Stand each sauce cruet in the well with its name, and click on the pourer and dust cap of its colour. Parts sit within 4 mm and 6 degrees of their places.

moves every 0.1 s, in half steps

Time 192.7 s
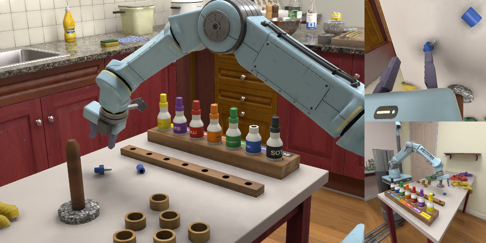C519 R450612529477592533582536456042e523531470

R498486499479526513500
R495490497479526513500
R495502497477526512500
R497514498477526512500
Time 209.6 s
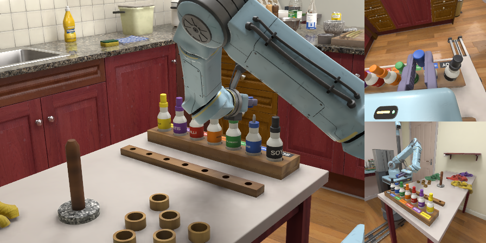C519 R543588538563520575577496437016e514522440

R518514501514502499500
hold
hold
hold
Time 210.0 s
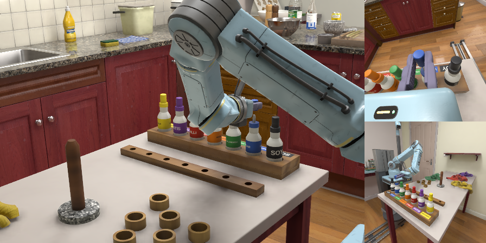C519 R546590538563515576577500436016e511526440

R500512500502500501500
R500524500
R499532502
R499534502
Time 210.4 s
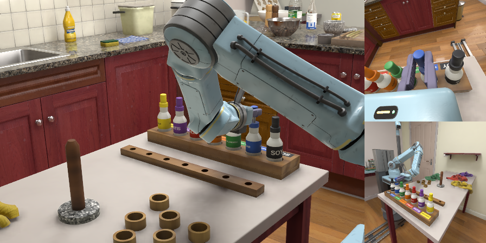C519 R546595538563514576577501436016e509529441

R500540500
R498542499
R500528500
hold
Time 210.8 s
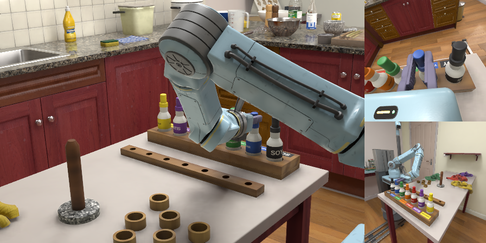C519 R546598538564512576576502436017e507534443

R497516501
R497504501
R497502501
R498502499
